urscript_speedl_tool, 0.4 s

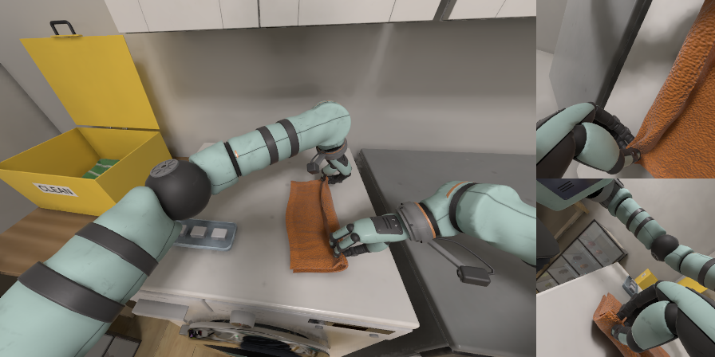R 134 341 166, -37 93 4, -93 -37 7, 3, tips 14 35 103, 19 51 105, 4 50 105. L 154 341 379, -26 89 38, -95 -30 7, 3, tips 13 -33 104, 17 -49 104, 4 -48 104. Base. Head 6 24. Camera 470, -2 66 75, 100 3 0

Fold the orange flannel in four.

speedl(in_tool([0.000, -0.035, 0.013, -0.01, 0.00, 0.00]), a=5) # right
rq_move(255) # right
set_thumb([0.000, 0.000, 0.000]) # right
set_index([0.000, 0.000, 0.000]) # right
set_middle([0.000, 0.000, 0.000]) # right
speedl(in_tool([0.004, -0.035, 0.013, -0.01, 0.01, -0.02]), a=5) # left
rq_move(255) # left
set_thumb([0.000, 0.000, 0.000]) # left
set_index([0.000, 0.000, 0.000]) # left
set_middle([0.000, 0.000, 0.000]) # left
set_base([0.000, 0.000, 0.000])
set_head([0.00, 0.00])
